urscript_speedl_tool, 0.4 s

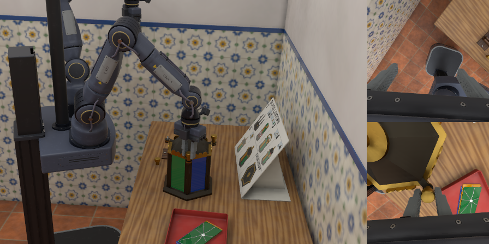R 50 835 1501, 0 100 0, 81 0 -58, 25. L -223 568 2192, 0 100 0, 51 0 -86, 110. Camera 1040, 2 43 90, 100 -4 0

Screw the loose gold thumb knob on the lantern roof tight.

speedl(in_tool([0.000, 0.000, 0.000, -0.01, 0.01, 2.25]), a=5) # right
rq_move(209) # right
speedl(in_tool([0.000, 0.000, 0.000, 0.00, 0.00, 0.00]), a=5) # left
rq_move(0) # left
